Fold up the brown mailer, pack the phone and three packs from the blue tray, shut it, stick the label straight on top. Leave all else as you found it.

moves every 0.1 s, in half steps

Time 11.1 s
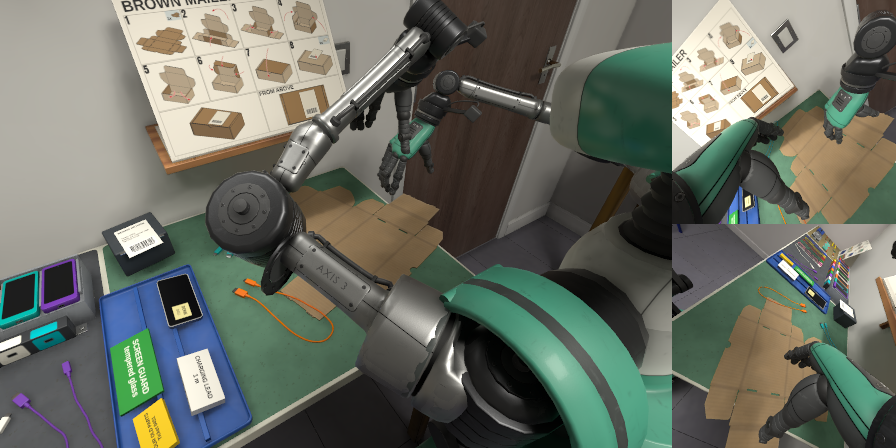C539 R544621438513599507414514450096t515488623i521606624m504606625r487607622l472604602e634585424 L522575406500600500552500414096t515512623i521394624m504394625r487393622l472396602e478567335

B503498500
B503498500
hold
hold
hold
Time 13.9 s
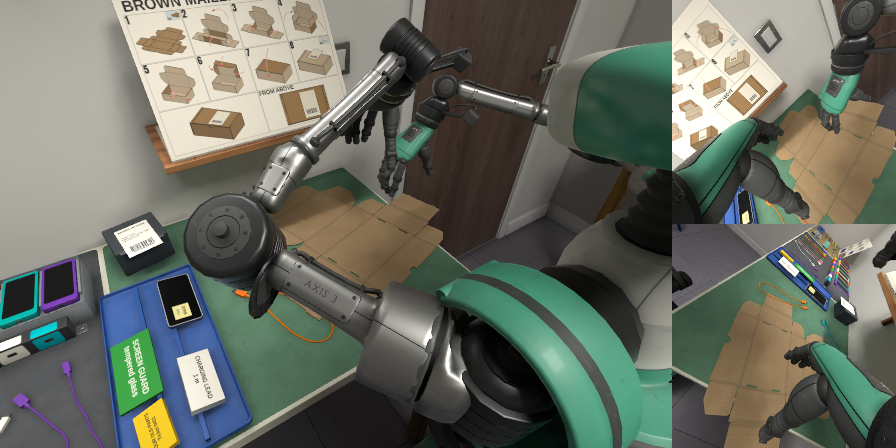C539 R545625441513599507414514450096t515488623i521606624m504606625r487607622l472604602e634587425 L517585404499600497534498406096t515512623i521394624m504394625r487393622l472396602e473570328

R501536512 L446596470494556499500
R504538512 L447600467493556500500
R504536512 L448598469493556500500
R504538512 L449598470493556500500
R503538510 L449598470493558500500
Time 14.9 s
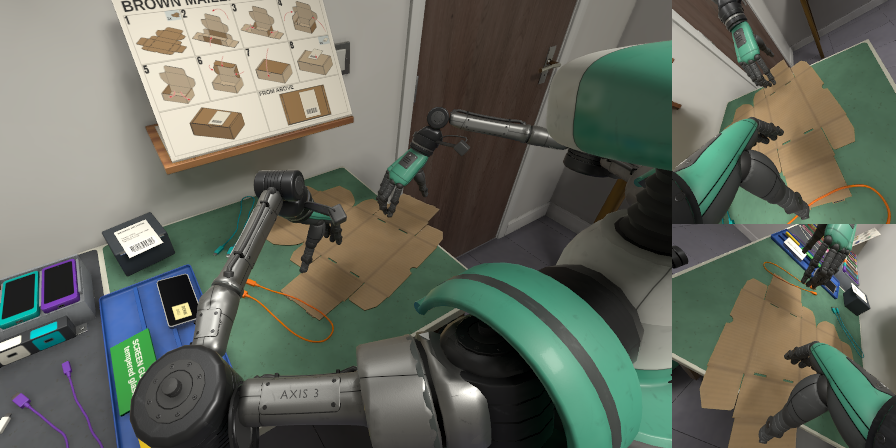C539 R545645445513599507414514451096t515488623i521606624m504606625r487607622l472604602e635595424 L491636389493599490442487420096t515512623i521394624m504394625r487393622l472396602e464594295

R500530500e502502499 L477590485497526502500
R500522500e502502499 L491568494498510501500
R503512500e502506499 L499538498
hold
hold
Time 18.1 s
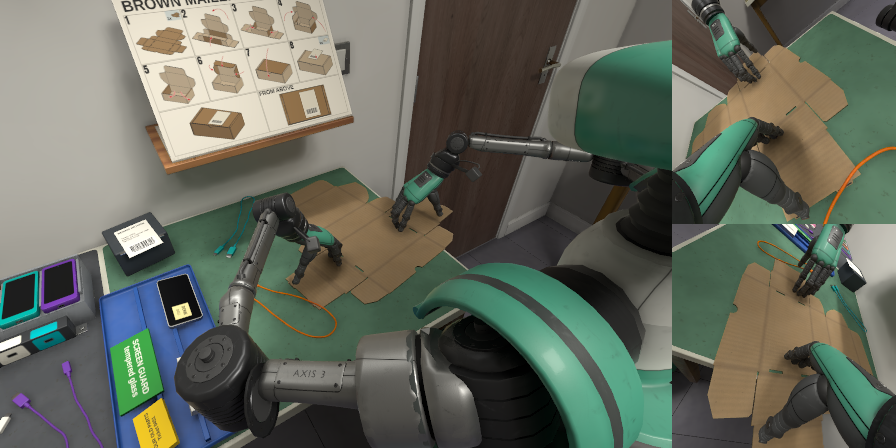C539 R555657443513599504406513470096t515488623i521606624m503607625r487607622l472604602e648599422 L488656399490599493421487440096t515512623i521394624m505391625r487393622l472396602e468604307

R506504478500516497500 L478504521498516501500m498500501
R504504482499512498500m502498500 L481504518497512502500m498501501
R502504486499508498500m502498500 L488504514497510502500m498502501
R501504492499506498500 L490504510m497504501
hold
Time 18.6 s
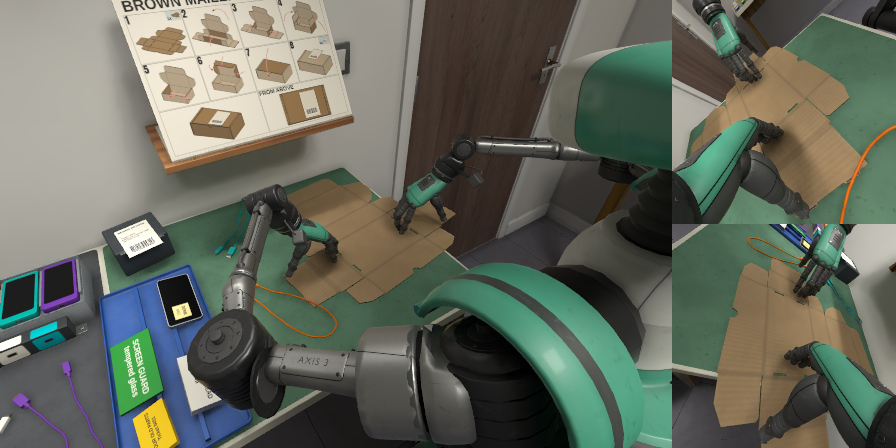C539 R556657439513599503403513478096t515488623i521606624m504606625r487607622l472604602e651598421 L485656403489599493416487447096t515512623i521394624m504390625r487393622l472396602e469605313

Lm498504501
Lm498505501
hold
R502502499500500497500m500500501 Lm499506501
Lm499506501
Lm500506501
R500504500 L497506500
R500506500 L496506501m500506501
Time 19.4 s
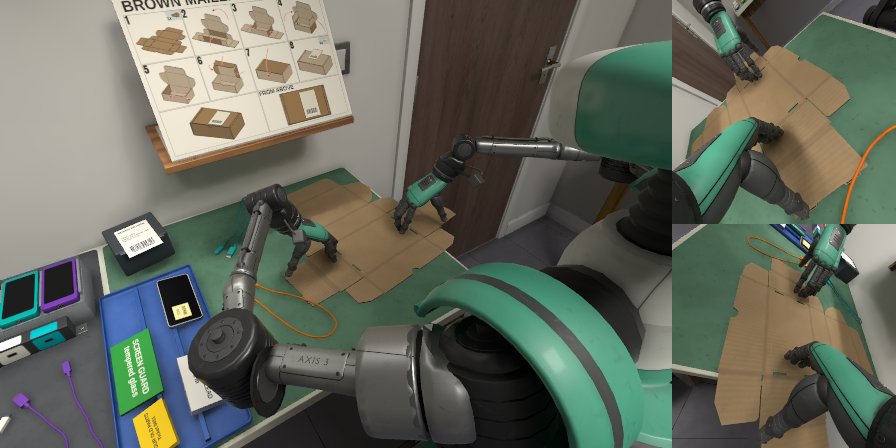C539 R556657439513599503403514479096t515488623i521606624m504606626r487607622l472604602e652598421 L485656403489599493416487447096t515512623i521394624m503393625r487393622l472396602e469605314

R500508497 L494508505
R503508493m500499500 L491508509m500506502
R503510488 L486508515
R504508485 L482508523
R505508479 L481508528m499503501
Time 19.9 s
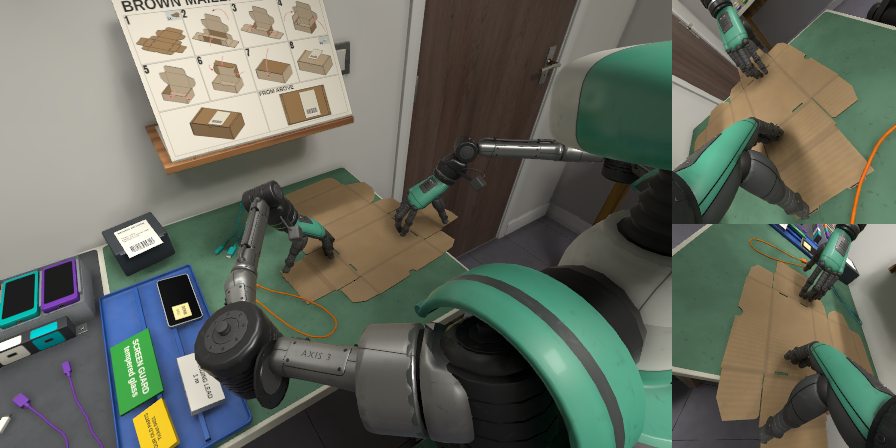C539 R557657437513599503403513479096t515488623i521606624m503607625r487607622l472604602e653598421 L483656407490599493416488447096t515512623i521394624m505397626r487393622l472396602e470605317

R505508479 L482508533
R505508479m502498501 L483508532498500504500m498500501
R506508481 L485508530m497499501
R504508482 L489508525m497497501
R503508488 L491508519m497496500e508492521
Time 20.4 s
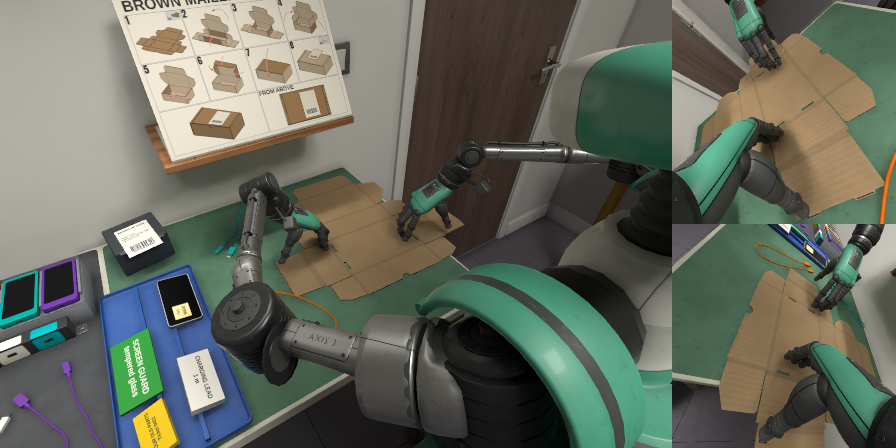C539 R558657432512599503403513479096t515488623i521606624m503607625r487607622l472604602e655598420 L480656414489599494416488447096t515512623i521394624m505398626r487393622l472396602e474604325

Rm502497501 L494508512m497496500e504492512
R500508497 Lm497496500
Rm502498501 Lm497496500
Rm502498501
Lm498495499
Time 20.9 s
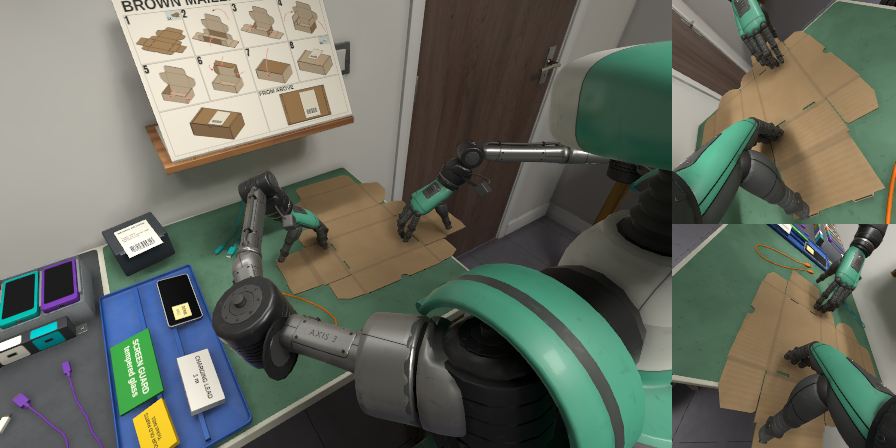C539 R558657432512599503403513479096t515488623i521606624m504606625r487607622l472604602e655598420 L480656414489599494416487447096t515512623i521394624m504395626r487393622l472396602e474603326

hold
R503506500
R503494500 L498498501m498495500
R503478500498498497500 L501484502
R509454496495490504500m501499501 L506462501499500498500m499497500
R519440489491480514500m499501500 L514448499504502492500m501502500
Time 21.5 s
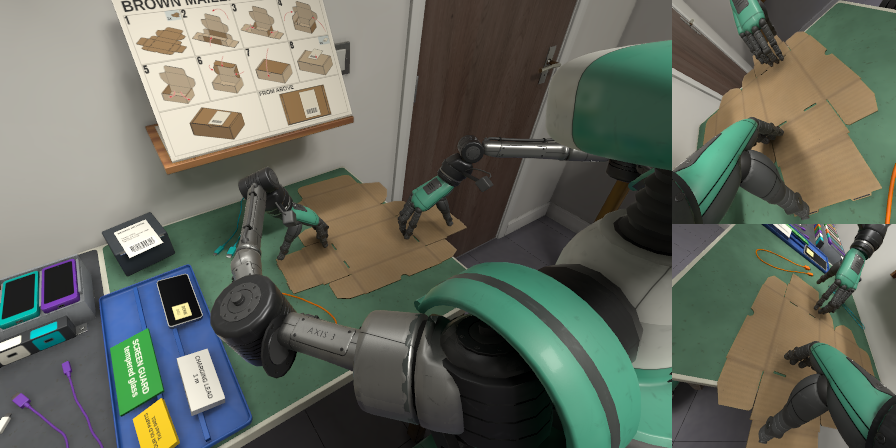C539 R558653431512599501404512476096t515488623i521606624m506605626r487607622l472604602e656597420 L480653415489599493416487447096t515512623i521394624m502390625r487393622l472396602e473602326

R530450481485470523500 L534460495512504482500m502503500
R538470478482462530500 L554482496518506470500m502503500
R539484479481460531500m499501499 L562498497520506463500
R540488481479460532500 L563504499520506463500
R540488481480460534500 L564508496520506463500
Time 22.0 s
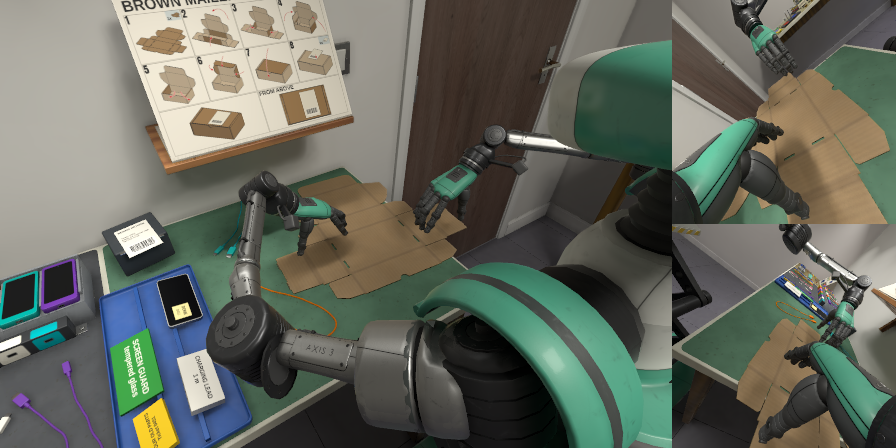C539 R566644426489599487416484448096t515488623i521606624m504606625r487607622l472604602e666597415 L493648415513599507414515451096t515512623i521394624m504393625r487393622l472396602e473608320

R538488480482460533500 L564508496520508463500e508538477
R532490482484466526500 L552506497517506468500
R523494488487476519500 L537504500512504476500
R511498495493486510500e498500501 L520502500
hold
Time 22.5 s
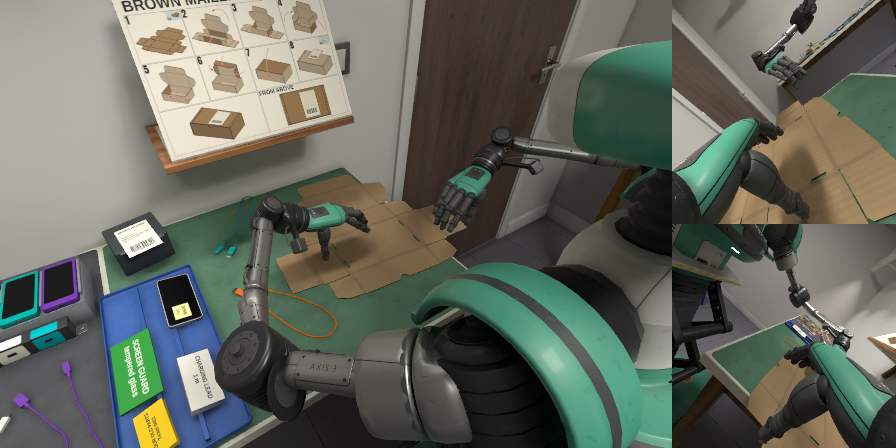C539 R573642421473592471437461433096t515488623i521606624m504606625r487607622l472604602e669600413 L505649415536592518418540458096t515512623i521394624m504393625r487393622l472396602e475615317

R500500500 L502500499502500499500
hold
L500500500500500500500
L500500500t505497501i500497499
L500500500t533477502i501487494m500492499r500497499
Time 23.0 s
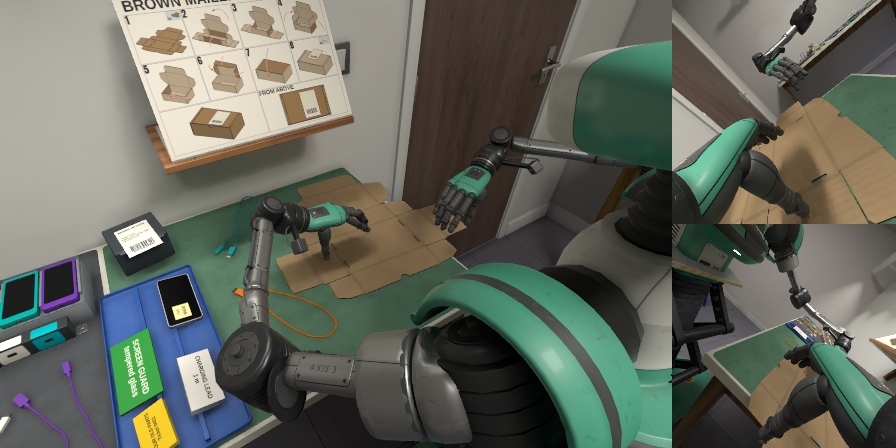C539 R573642422474592471437461433096t515488623i521606624m504606625r487607622l472604602e669599413 L505649415536591519419541459096t516512623i521394624m504393625r487393622l472396602e475615316

Lt557446489i503478488m500479495r499488496l498496497
Lt553420469i505468477m500465486r497475488l494493495
Lt517411454i505474479m501468484r496472484l491487489
Lt488434461i503485486m501479487r497480486l490484486
Lt478464479m500487489r498490491l493489489
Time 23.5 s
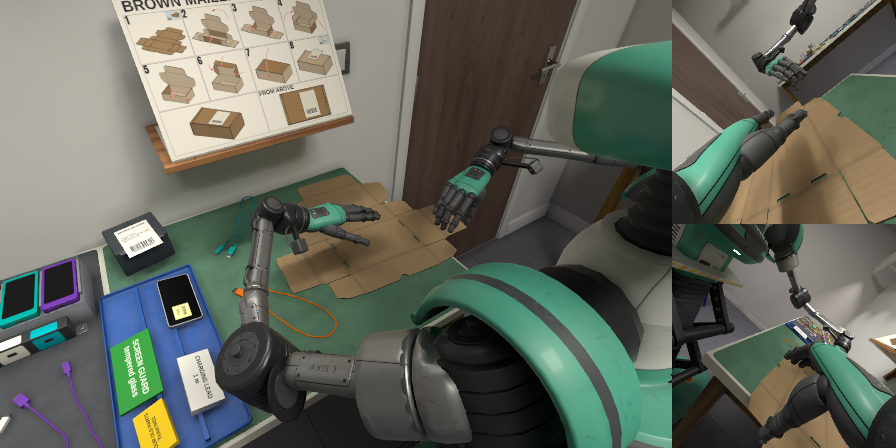C539 R573642422474592471437461433096t515488623i521606624m504606625r487607622l472604602e669599413 L505649415536591518419541459039t573411582i527359600m504354609r484363606l464385595e475615316

Lt484486493i500497496m500493493r499494494
Lt492494497i500498497r499494494l499497496
Rm500499500 Lr499496495l499495494
Ri498500500m500485500r500492501l500499501 Ll499495494
Ri496500500m500453485r500462496l502480507
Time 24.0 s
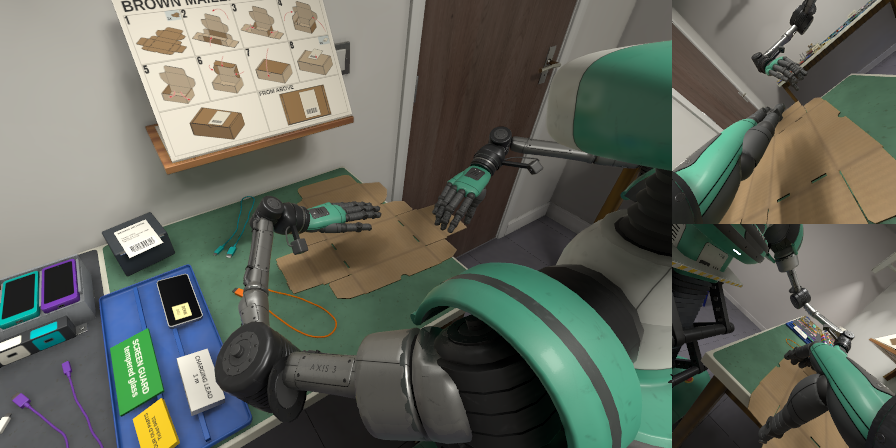C539 R573642422474592471437461433096t515488623i521606624m504603625r488605622l472604602e669599413 L505649415536591518419541459029t556396574i527356597m504347602r482356598l461380588e475615316

Ri495500500m501445465r502437471l505448498
Rm502457453r502446450l507437471
Ri498500500m502482464r502473451l505458452
Rr501495472
Rl500500482
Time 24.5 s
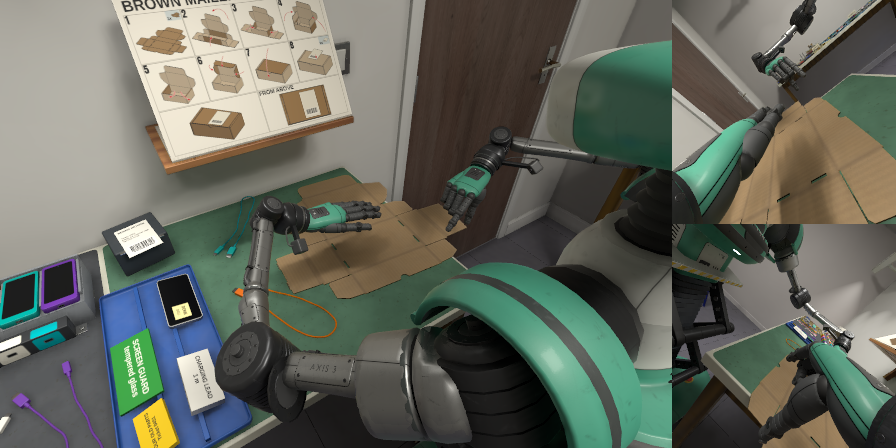C539 R573642422474592471437461433072t515488623i516605624m506544576r490540569l478538565e669599413 L505649415536591518419541459029t556396574i527356597m504347602r482355597l461379588e475615316

hold
R500502500t500505501i500495501r500500499l501500498 L502502499
R499506498t500511501i500489501 L503508500
R498512497t500512501i500489501 L503516500
R498516497t500511499i499488496 L504524502
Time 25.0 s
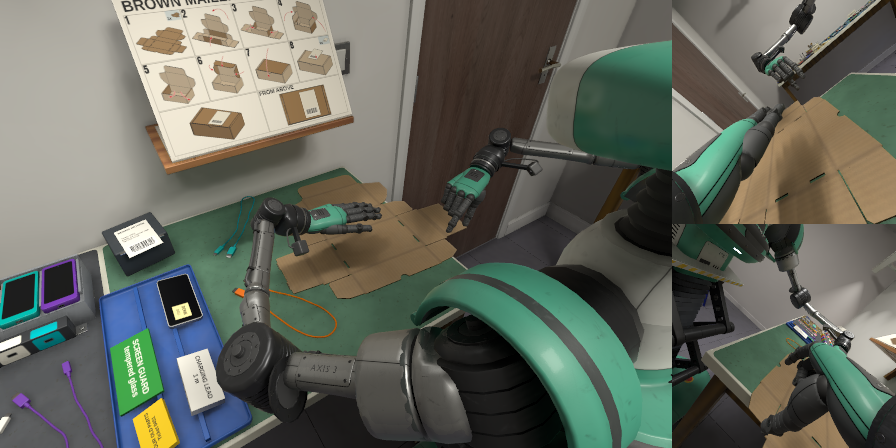C539 R572643421474592471437461433057t515498624i516595625m506544575r490540567l479539560e668600413 L506650415536591518419541459029t556396574i527356597m504347602r482355597l461379588e475616317

R496520498t500511494i500487488 L504528502
R496520498t500512486i501486483 L504528502
R496520498t500511484i501489487 L506528501
R496520498t501509488i500497494 L507528503
R496520498i500498498 L507528503
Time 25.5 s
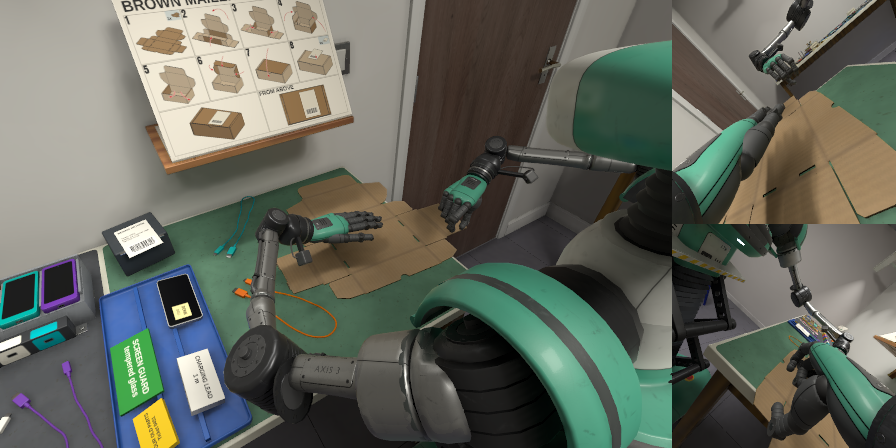C539 R571648421474592471437461433030t516515609i516576608m506544575r490540567l479539560e667602413 L507658415536591518419541459029t556396574i527356597m504347602r482355597l461379588e477619317

R498520497t500503498i500499499m500500499r500500499 L505526504
R498520497 L504528502
R496520498i500499500 L504528502
R497518500 L506526501
R499514498 L504520502
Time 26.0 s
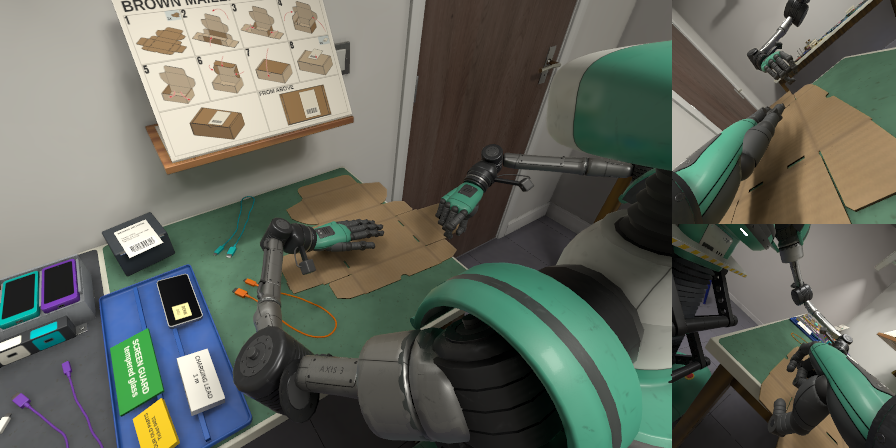C539 R571653420474592471437461433026t516518607i516575607m506544574r490540566l479539560e666604413 L508665416536591518419541459029t556396574i527356597m504347602r482355597l461379588e479621319

R499508498 L503512500
hold
hold
hold
R500504500 L500506500e500494503
R500508500 L500514500e501498504
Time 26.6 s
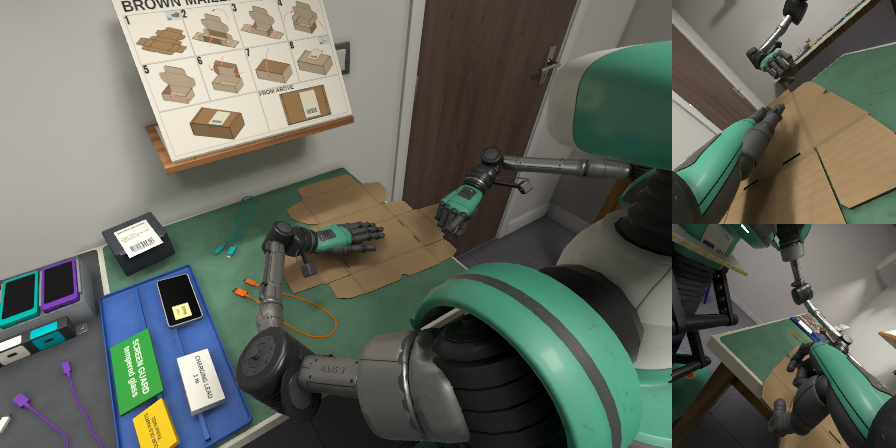C539 R570655420474592471437461433026t516518607i516575607m506544574r490540566l479539560e666604413 L509667416536591518419541459029t556396574i527356597m504347602r482355597l461379588e480622319

R500516497500502500500 L500522500500502500500
R500520497 L500530500
R500520497 L500532500
R500522497 L500534500
R500522497500502500500 L502532499
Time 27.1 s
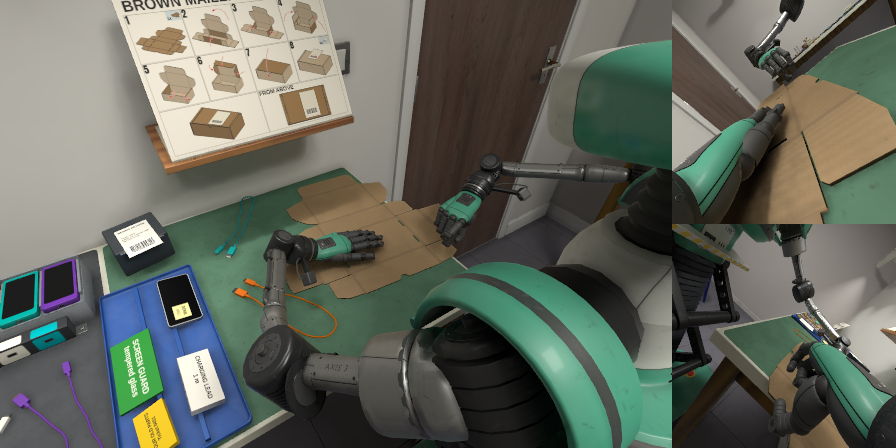C539 R571660420474592471436461433026t516518607i516575607m506544574r490540566l479539560e665606413 L509674416537591518418541459029t556396574i527356597m504347602r482355597l461379588e482624321

R500520497 L500530500500502500500
R500518497 L500532497i500501501r500501502
R500514500 L502532499r500501502
L500530497i500503503m500503503l500500499
R498502504 Lt500501502m500503504r501502503l500503502
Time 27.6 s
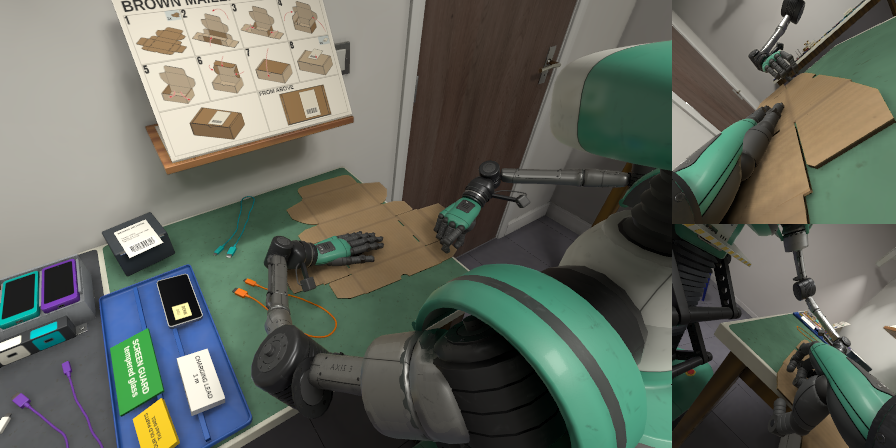C539 R571663419474592471436461434026t516518607i516575607m506544574r490540566l479539560e665607412 L509676417539590520419544461030t556395573i527355594m504344599r482353595l460377585e484625322

Lm500504504r501503503l499500499
Lt500502503m500504505r501503504l499500498
Lt501502503i501503504l499500498
Lt500502503m500505506r500502503l499500498
Lr500503503l499500497
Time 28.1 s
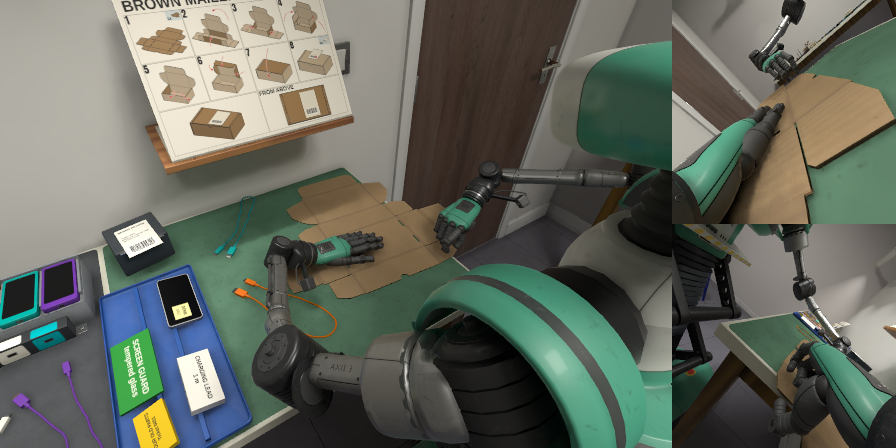C539 R571664419474592472436461434026t516518607i516575607m506544574r490540566l479539560e665607412 L509676417539590520419544461030t556396573i527355595m504345600r482354596l460377585e484625322

R496500505 Li500504505l499499496
Lt500502503m500506506l499500498
L499530496i500505506m500506507r500504503
R500500503 Lm500507507r500504504l500500502
Lt500502503r500505505
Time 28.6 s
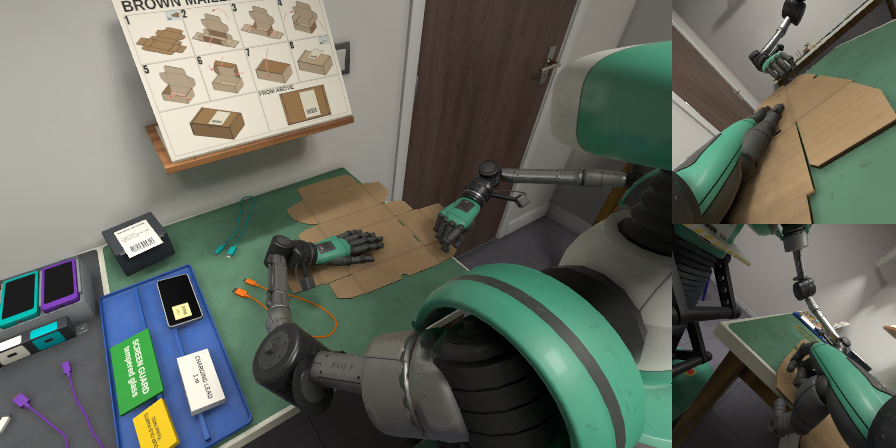C539 R571663419474592472436461434026t516518607i516575607m506544574r490540566l479539560e665607413 L509676417540590519419544461030t556396574i527355595m505345600r483354595l459376583e484625323

Li500505506m500507508r500504504l501501502
R494504502 Lt499502503r500504505
R488508497 Li499506507r500504505
R479506491502500496500 Lt499501503i499505506m499508508l500501501
R471496487507500493500e485492511
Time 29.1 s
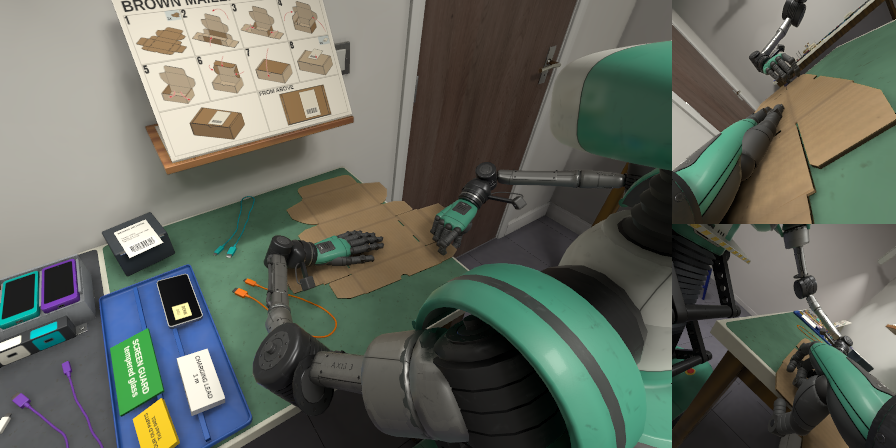C539 R568664418475593472435463433026t516518607i516575607m506544574r490540566l479539560e664608413 L509676417541589519420545461030t555396575i527356596m504346601r482354596l460377584e484625323

R466486487516502484500 Lt499501503i500504505r500505505l500501501
R471478491526504474500 Lt500502503m500508508l501501501
R473468493526512474500 Lt501502503i500505505m501508509r501505506l501501502
R468456493517522483500t500501500 Li501506506r501505506
R461456491507528493500 Li501505505
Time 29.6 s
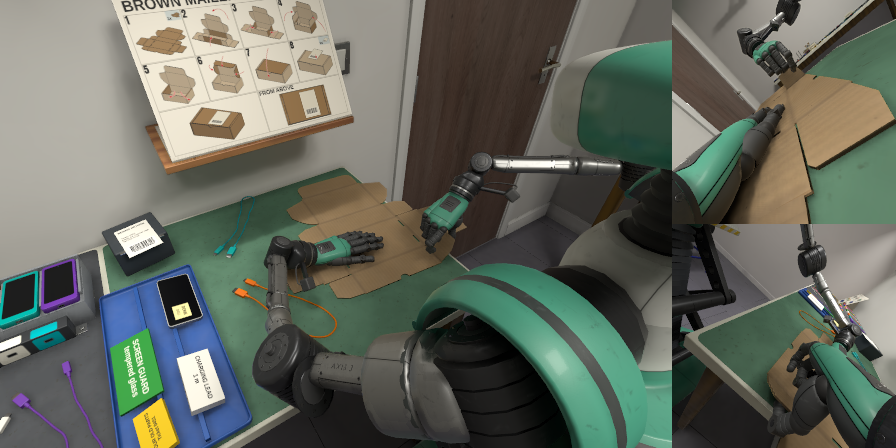C539 R561657416490599490424486437027t516518607i516575607m506544574r490540566l479539560e661602416 L509676417540589520420545461030t555396575i526356596m504346602r482355597l460377586e484625322

R452464488502530496500 Lt501502503i501505505l500500501
R445478485500530500500t500501499 Lt502502503i501506506
R441490483500528500500 Ll500502502
R443506482500522500500e469502512 Lm501508508l500500499
R444524481500514500500t500501499e464508511 Lt501502503r501504505
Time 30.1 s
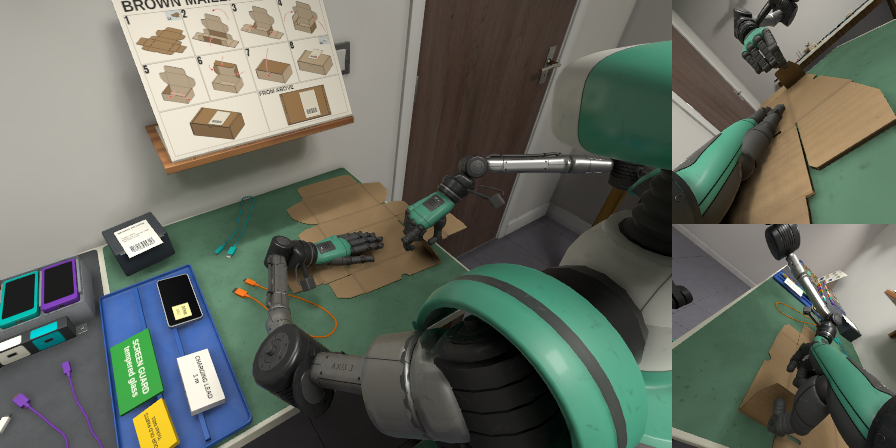C539 R548654411489599493412487455026t516518606i516575607m506544574r490540566l479539560e656601419 L509676417540589520420545461030t556397575i527357597m505347602r482355598l461378587e484625322

R456532483 Lt501502502
R469532488
R482524496t501501500 Li500505505r500503504l499499498
Rt501500500 Ll499499497
R497504502 Lt500501502r500504504l499499497
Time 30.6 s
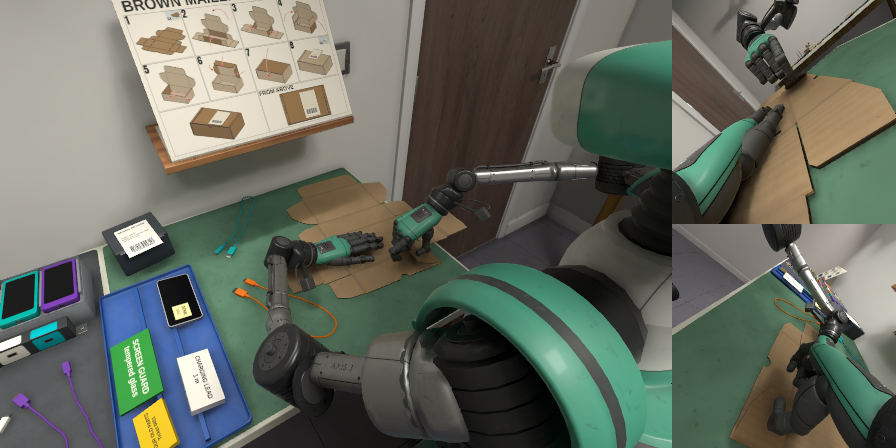C539 R542659409488599494411487456025t517519606i516575607m506544574r490540566l479539560e650604420 L509676417541589520420545461030t555396575i527357597m505347602r483355598l461378587e484625323

Rt499500500 Lt502501502i499505506l499499497
Rt500500501 Lt500501502i499506506l499499497
Lt501501502i499505506m500508508r500503503l499499496
Rt500499500 Lr501504504l499498495
Rt499499500
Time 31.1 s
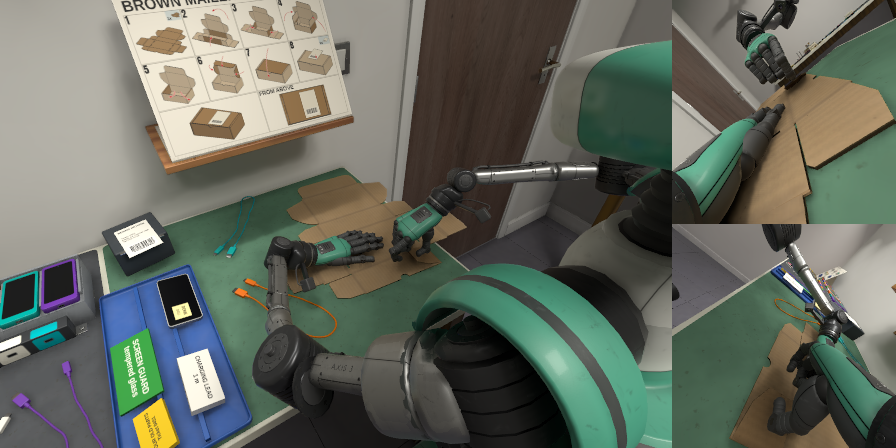C539 R542659409488599494411487456026t517519606i516575607m506544574r490540566l479539560e650604420 L509676417540589520420545461030t556396574i526356596m504346601r482355597l460377583e484625322

R497504502 Lt502502502i500506507l500500501
Lt501502502r501505505l500499501
Li500506506m500509509l500501502
Li500505505l501501502
R500502503
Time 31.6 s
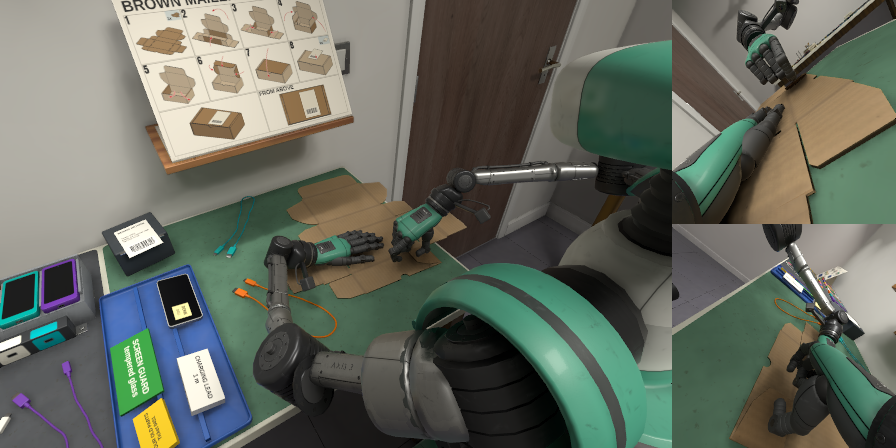C539 R542659409488599494411487456026t516518606i516575607m506544574r490540566l479539560e650604420 L509676417541589520420545461030t555396574i527356596m504346601r483355597l460376584e484625323

R500500503t500502500i500497500 Lt500501502i500506506r500505505
R504494505t501505500i501495500
R507486507 Lr500506506l500501500
R517478510503502500500i501495500 Lt501501502i500506507m500509510
R525474514507502500500i500495500 Lr501506507l500501501
